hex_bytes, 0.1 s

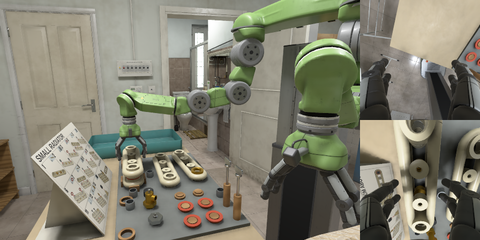R -229 355 908, 0 100 0, 97 0 25, 89, tips 19 -52 147, 18 53 147, -18 54 147, -18 -53 147. L 231 247 348, 0 100 0, -57 0 82, 126, tips 18 74 147, 18 -74 147, -18 -74 147, -18 74 147. Base. Camera 458, 0 21 98, 100 2 0

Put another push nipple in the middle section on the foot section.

7A07FE7A48047FE81C7448008008008007DF8008007E680080081D800800800800800800800000800800800800800800800800800800800800800800800
